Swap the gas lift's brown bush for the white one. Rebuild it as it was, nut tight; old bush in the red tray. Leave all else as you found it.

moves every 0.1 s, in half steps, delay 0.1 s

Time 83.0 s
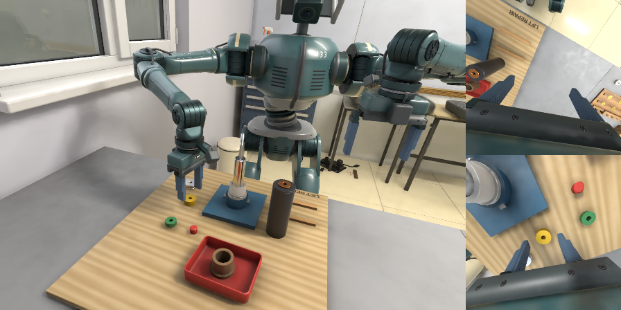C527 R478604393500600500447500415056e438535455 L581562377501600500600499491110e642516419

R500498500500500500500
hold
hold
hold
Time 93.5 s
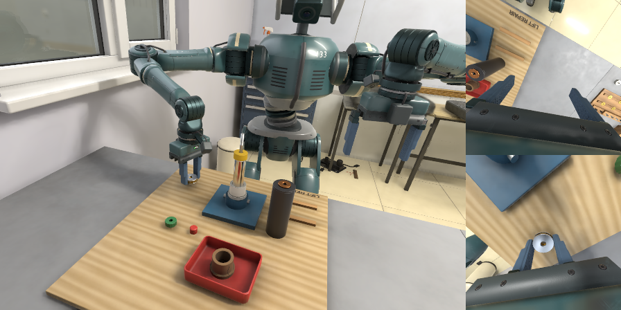C527 R475605413500600500435500424038e429534470 L581562377501600500600499491110e642516419

R512388492
R519386488
R527390482e515458472
R534394478
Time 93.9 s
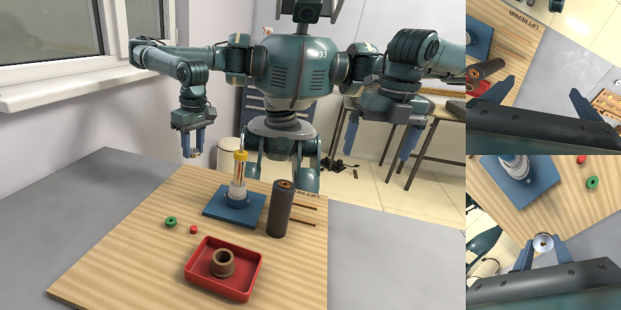C527 R478582411500600500435500424038e429528470 L581562377501600500600499491110e642516419

R544398471
R554404466
R566416457
R575428453
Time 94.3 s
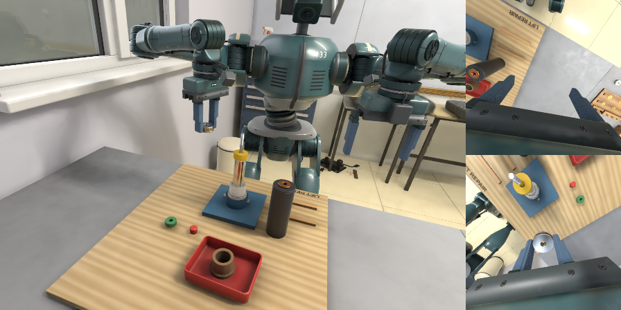C527 R488561405500600500435500424038e435519460 L581562377501600500600499491110e642516419

R583448447
R586468445
R569500458
R543524474e531498473
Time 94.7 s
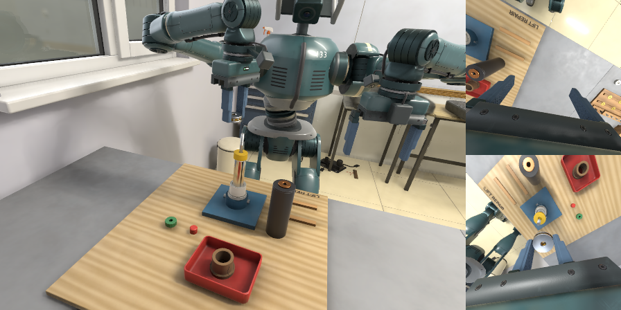C527 R505551394500600501436501424038e449512445 L581562377501600500600499491110e642516419

R518530486
R506522495
hold
hold
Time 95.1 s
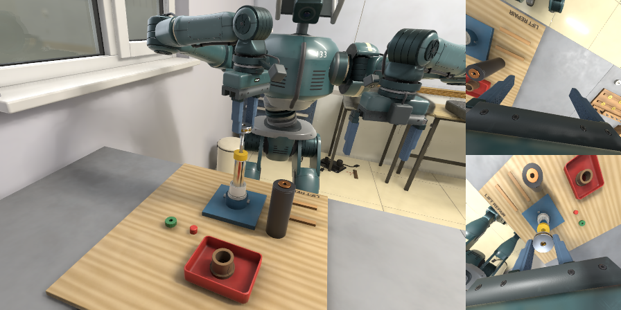C527 R509556392500600500435500424038e454513441 L581562377501600500600499491110e642516419

hold
hold
R498506501
R498514501
R498516501
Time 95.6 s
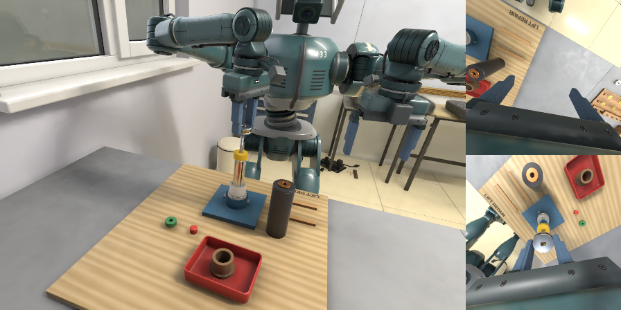C527 R509557392500600500436500424038e453513441 L581562377501600500600499491110e642516419

R500514500
R500508500
hold
hold
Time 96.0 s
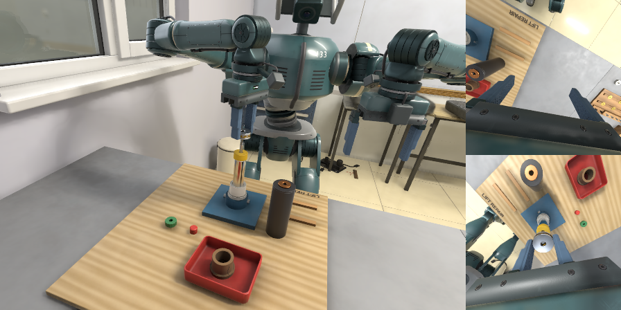C527 R509560392500600500435500424038e453514441 L581562377501600500600499491110e642516419

R500514500
R500530500
R501544502
R501544502
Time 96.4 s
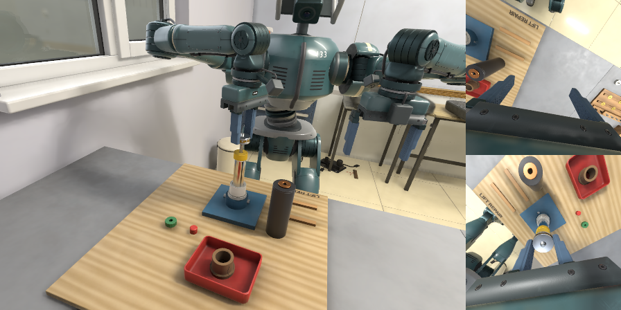C527 R509564392500600500435500424038e452516441 L581562377501600500600499491110e642516419

R500534500
R500522500
R500510500
hold
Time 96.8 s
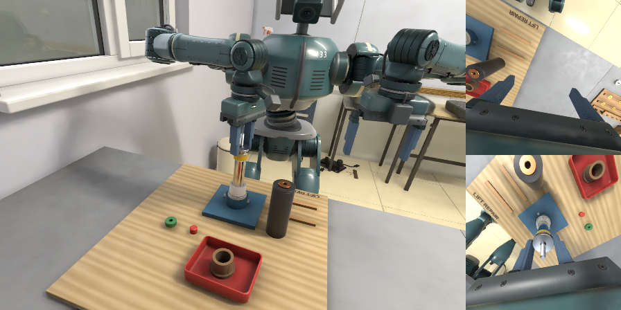C527 R509570392500600500435500424038e452519441 L581562377501600500600499491110e642516419

hold
R500504500500500500515
hold
hold
hold
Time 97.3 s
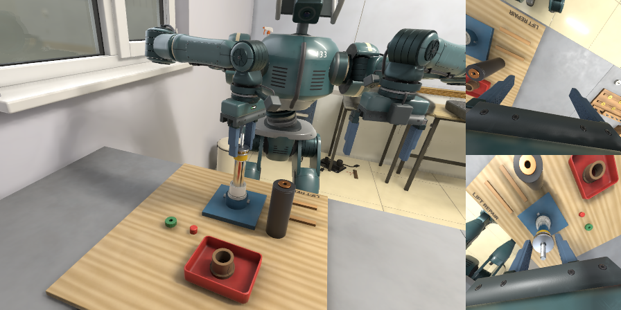C527 R509571392500600500435500424051e452519441 L581562377501600500600499491110e642516419

hold
hold
R500476500
R500452500500500500521
R502430499
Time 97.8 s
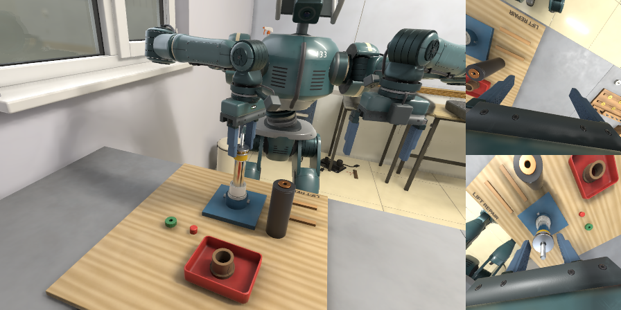C527 R509567392500600500435500424053e452517441 L581562377501600500600499491110e642516419

R506424495
R526438476
R548468458
R568500440
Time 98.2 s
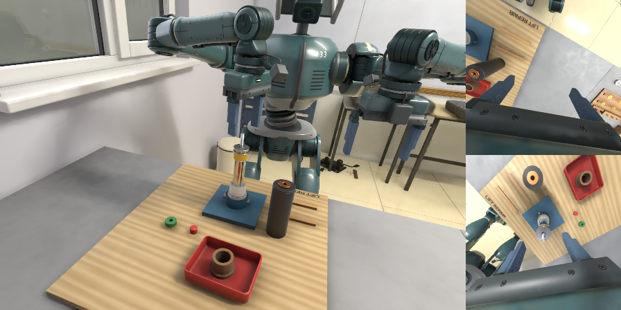C527 R511555390500600500435500424074e456513440 L581562377501600500600499491110e642516419

R577526431
R575550432
R567566441
R548576458
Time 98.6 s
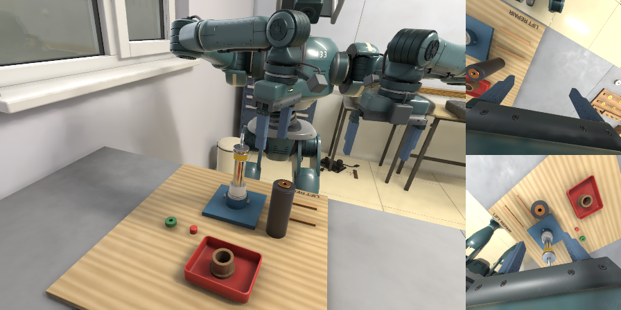C527 R526558377500600501435501424074e473514429 L581562377501600500600499491110e642516419

R531576473
R513554486
R504530495
hold
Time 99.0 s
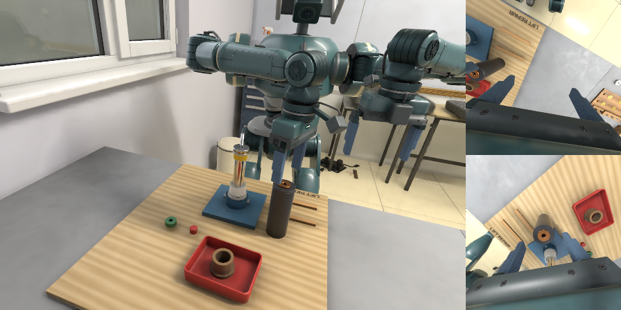C527 R534573370500600501435501424074e482522425 L581562377501600500600499491110e642516419

R500504500
hold
hold
R498520501e496500502
R498542501500502500489e497512499
